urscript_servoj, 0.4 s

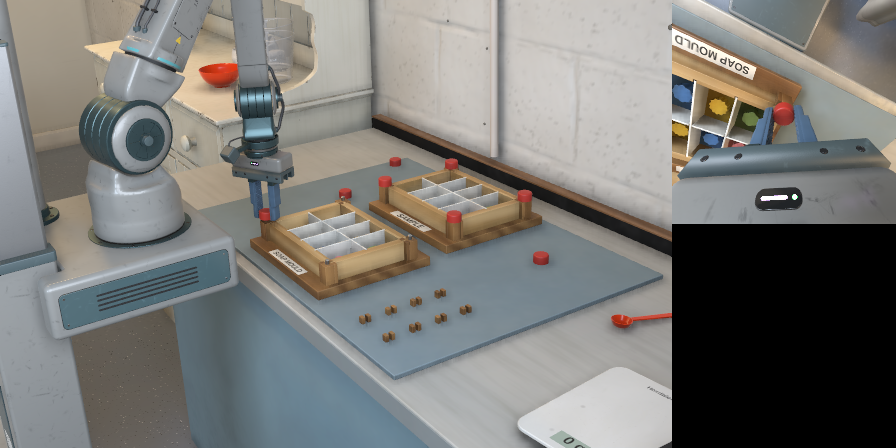R joints -11 31 15 140 -40 12 34, 350 133 80, 0 0 -100, -48 87 0, 27. Torso joints 548. Base. Camera -344 -1343 742, 46 80 -39, 85 -52 -5
servoj([-0.1866, 0.5412, 0.2668, 2.4511, -0.7016, 0.2132, 0.6010])
rq_move(193)
set_torso([0.548])
set_base([0.000, 0.000, 0.0000])

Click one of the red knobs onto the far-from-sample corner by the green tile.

servoj([-0.2191, 0.5573, 0.2324, 2.4495, -0.7168, 0.1900, 0.6190])
rq_move(218)
set_base([0.000, 0.000, 0.0001])
